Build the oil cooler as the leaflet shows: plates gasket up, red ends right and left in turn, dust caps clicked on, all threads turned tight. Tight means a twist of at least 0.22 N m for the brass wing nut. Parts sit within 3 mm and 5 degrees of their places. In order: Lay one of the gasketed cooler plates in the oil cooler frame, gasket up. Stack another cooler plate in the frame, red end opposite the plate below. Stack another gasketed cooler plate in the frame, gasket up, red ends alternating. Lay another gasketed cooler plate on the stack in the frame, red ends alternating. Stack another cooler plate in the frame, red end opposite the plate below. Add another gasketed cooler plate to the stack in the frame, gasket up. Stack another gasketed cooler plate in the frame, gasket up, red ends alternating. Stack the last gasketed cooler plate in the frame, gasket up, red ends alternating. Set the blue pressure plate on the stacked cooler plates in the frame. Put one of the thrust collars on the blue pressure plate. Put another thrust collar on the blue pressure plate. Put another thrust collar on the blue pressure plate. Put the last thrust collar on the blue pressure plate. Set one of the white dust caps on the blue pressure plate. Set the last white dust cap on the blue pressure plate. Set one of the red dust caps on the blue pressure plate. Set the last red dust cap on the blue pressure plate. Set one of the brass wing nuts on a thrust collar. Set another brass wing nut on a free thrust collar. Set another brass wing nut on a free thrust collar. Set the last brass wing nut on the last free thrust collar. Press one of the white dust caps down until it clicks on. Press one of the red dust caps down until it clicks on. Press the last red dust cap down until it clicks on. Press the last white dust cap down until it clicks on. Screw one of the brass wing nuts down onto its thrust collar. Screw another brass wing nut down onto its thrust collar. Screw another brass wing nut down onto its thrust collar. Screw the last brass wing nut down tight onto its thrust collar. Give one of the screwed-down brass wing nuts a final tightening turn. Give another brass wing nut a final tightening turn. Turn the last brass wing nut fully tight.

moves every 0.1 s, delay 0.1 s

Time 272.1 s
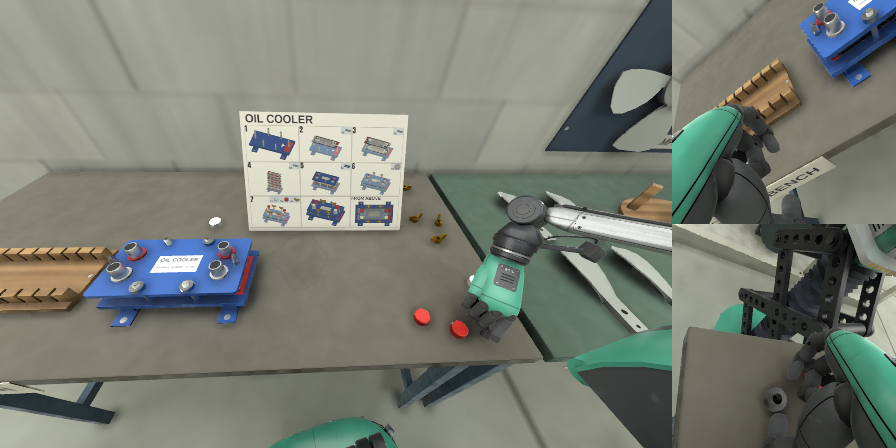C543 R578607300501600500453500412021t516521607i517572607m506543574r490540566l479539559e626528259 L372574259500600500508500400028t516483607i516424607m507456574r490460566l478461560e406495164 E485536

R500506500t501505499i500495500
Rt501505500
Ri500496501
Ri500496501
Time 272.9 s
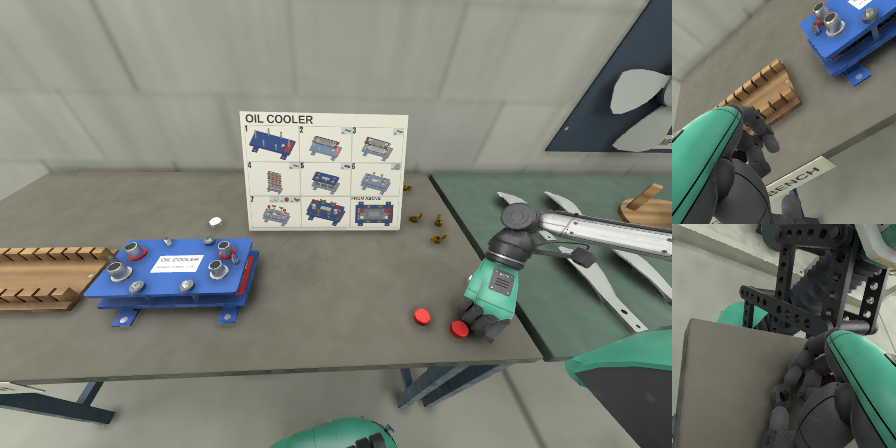C543 R578609300500600500453500412010t517528606i518563607m506543574r490540566l479539559e626528260 L372574259500600500508500400028t516483607i516424607m507456574r490460566l478461560e406495164 E485536

Rt500504500i500496501
Rt500501499i500499499m500500499
Rt501504498i501496498m500500497r500501498l500500498
Rt501507496i501493496r500500497l501500497
Rt501507497m500500497
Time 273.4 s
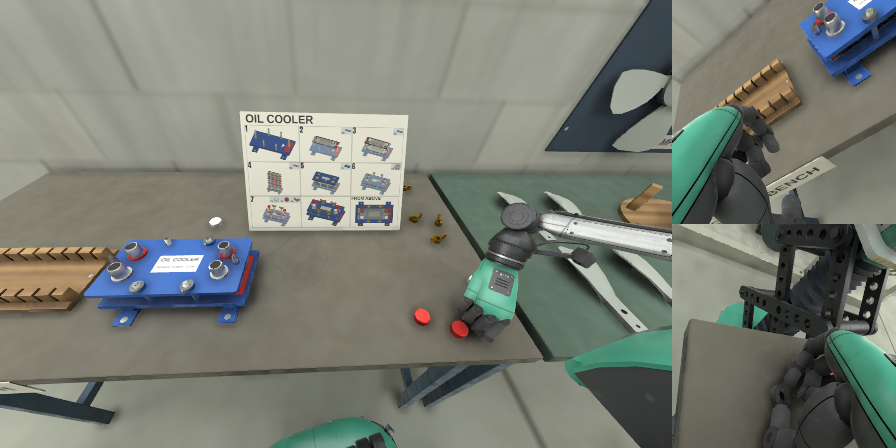C543 R578609300500600500453500412008t517530606i518562607m506543573r490540565l478539558e626528260 L372574259500600500508500400028t516483607i516424607m507456574r490460566l478461560e406495164 E485536

Rt500507497i501492497m500500497r500500497l501501497
Rm500500497r500500497
Rm500500497l500500498
Rm500500497r500500497l500500498
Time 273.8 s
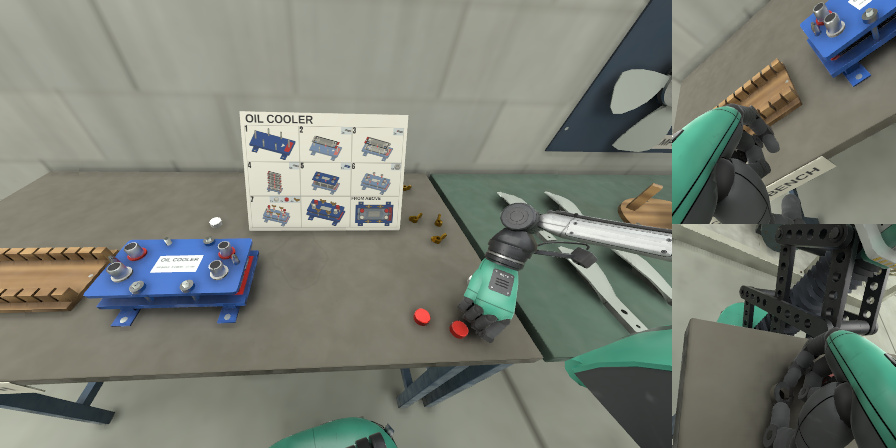C543 R578609300500600500453500412007t518531606i518562607m507543569r491540561l479540555e626528260 L372574259500600500508500400028t516483607i516424607m507456574r490460566l478461560e406495164 E485536

hold
R500502500m500500497r500501497l500501498
R500501500
R500498500
R497491501t500507497m500501498r499501499l500501499
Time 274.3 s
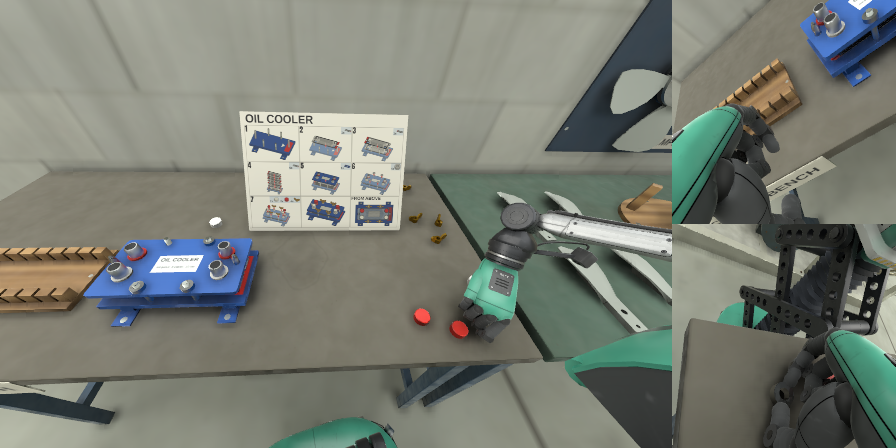C543 R578609300501600500453500412007t518531606i518562607m507543565r491541558l479541552e625528260 L372574259500600500508500400028t516483607i516424607m507456574r490460566l478461560e406495164 E485536

R480475504500505500500t500505497i501492497r499501499
R462461507500509500500t500503498i501495498m500501498l500501499
R452454509500511500500t500502499i501496499r500502499
R450454509500511501500i501495498
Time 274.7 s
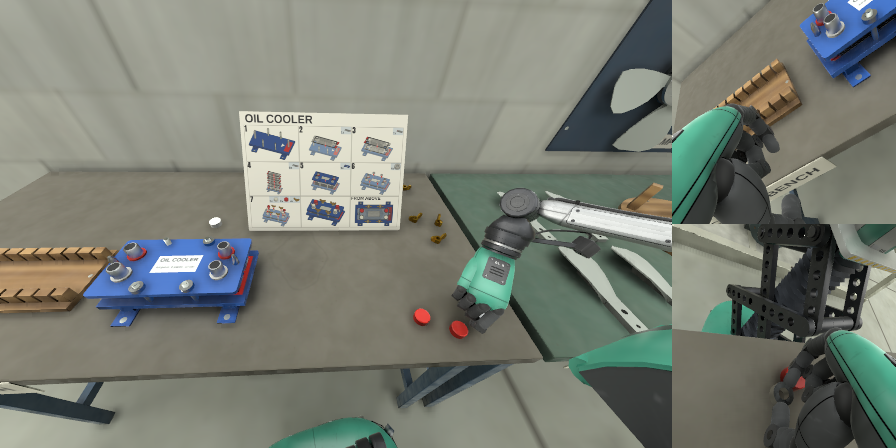C543 R567597302501600500446500416007t518531606i518562607m507545563r490542557l478542551e625529263 L372574259500600500508500400028t516483607i516424607m507456574r490460566l478461560e405495164 E485536

R450457509500512501500t500504498i501494498
R449461510500512501500i501493497
R445471511500513500500t500506497i501492497
R440481512500514500500i501492496e479512539
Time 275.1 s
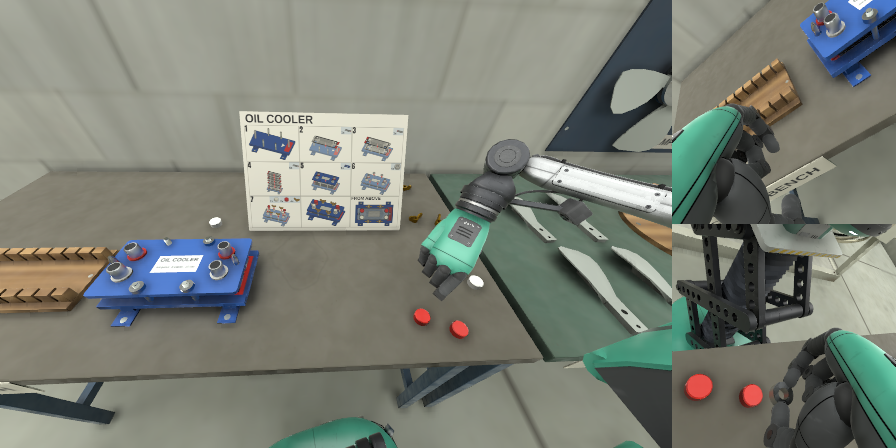C543 R546580306500600500433501426007t518531606i518562608m507545563r490543556l478542551e620534275 L372574259500600500508500400028t516483607i516424607m507456574r490460566l478461560e405495164 E485536

R436490512500515501500t500507497i502491496e474513540
R435496513500515501500e469513540
R434500513500516501500
R433501513501516501500
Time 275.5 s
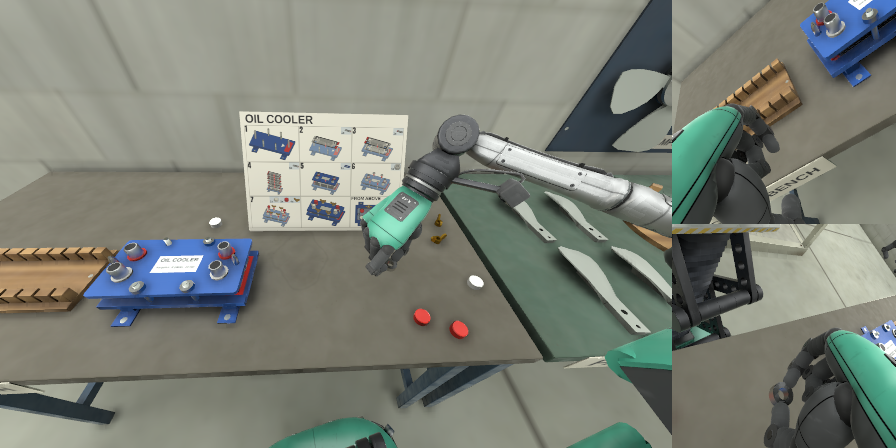C543 R519576312501600499419500442007t517531607i518562608m507545563r490543556l478542551e607540292 L372575259500600500508500400028t516483607i516424607m507456574r490460566l478461560e405495164 E485536

R433501513501516501500
R433500514501516501500e454505532
R433501514501516501500e452501528
R433501513501516501500e451499524
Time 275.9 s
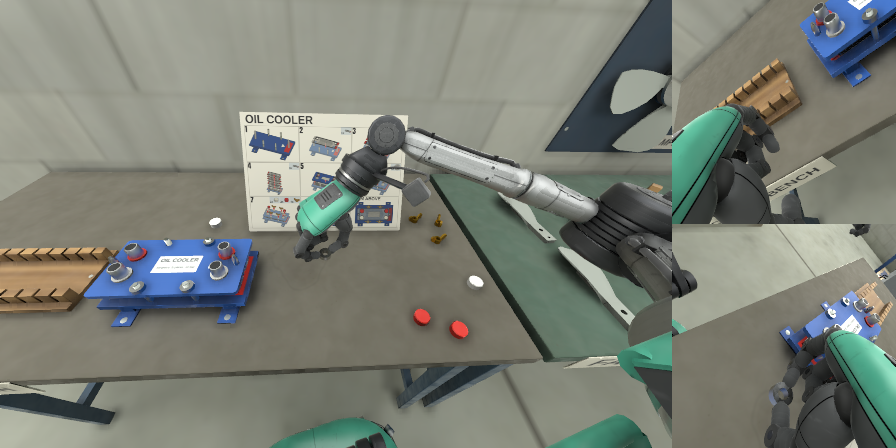C543 R491576317501600499408501462007t517531607i518562608m507545563r490543556l478542551e587542306 L372574259500600500508500400028t516483607i516424607m507456574r490460566l478461560e406495164 E485536

R433501513501516501500e447498520
R434502514501516501500e445497517
R434501514501516501500e443495512
R434501514501516500500e441494507
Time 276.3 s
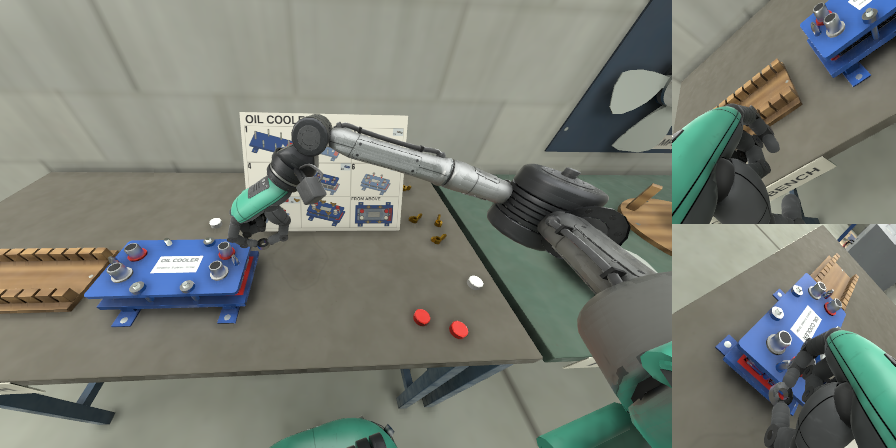C543 R463576323501600499401500484007t517531607i518562608m507545563r490543556l478542551e564540313 L372574259500600500508500400028t516483607i516424607m507456574r490460566l478461560e406495164 E485536

R433500514501516501500e439491502
R434502513501516501500
R439502513502515501500
R445502512502513500500
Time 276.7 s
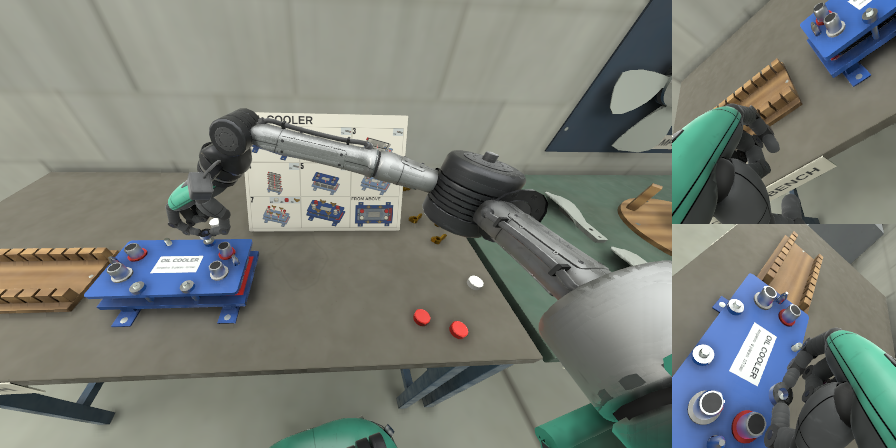C543 R435576328501600499400501506007t517531607i518562608m507545563r490543556l478542551e538537312 L372575259500600500508500400028t516483607i516424607m507456574r490460566l478461560e405495164 E485536

R454502511501511500500e452489485
R463503509501509500500e461486485
R477507507502506501500e475492490
R489511505502504501500
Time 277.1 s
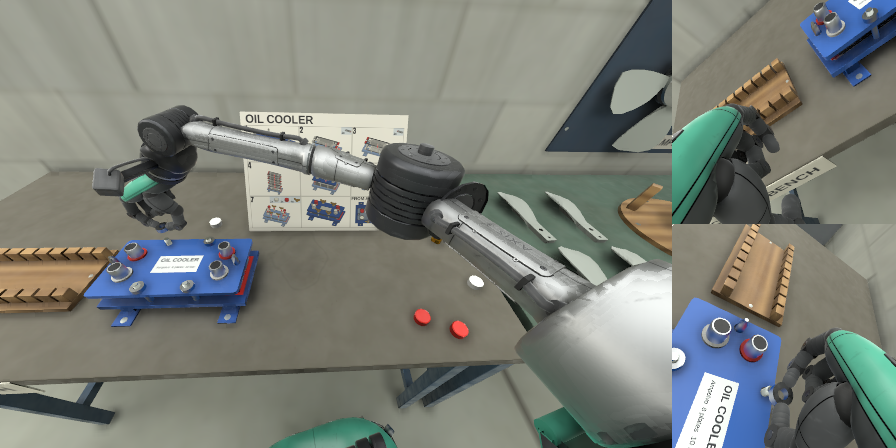C543 R417577331501600499402501520007t517531607i518562608m507545563r490543556l478542551e521533306 L372574259500600500508500400028t516483607i516424607m507456574r490460566l478461560e406495164 E485536

R497514504
R500514502t501504498i501494497
R501511501t501502499i500496498
R501507501m500500501
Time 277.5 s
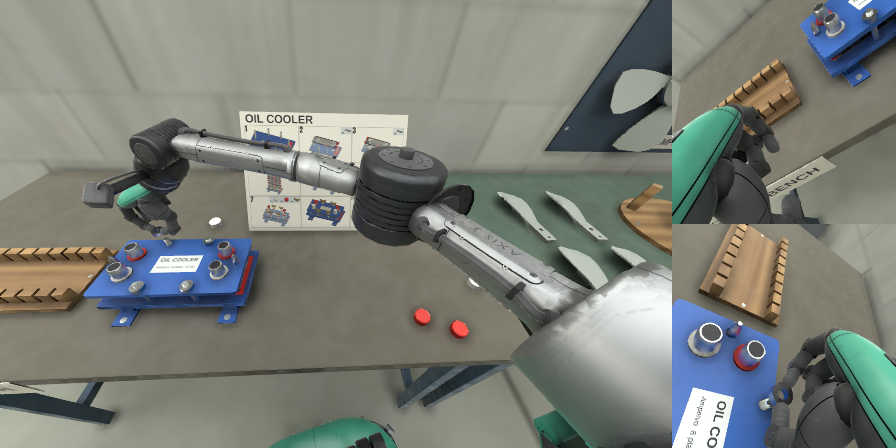C543 R415582332500600500403500522007t518531607i518562608m507545563r490543556l478542551e520535306 L372574259500600500508500400028t516483607i516424607m507456574r490460566l478461560e406495164 E485536

R500503501r500499501
Rl500500501
R500500500
hold
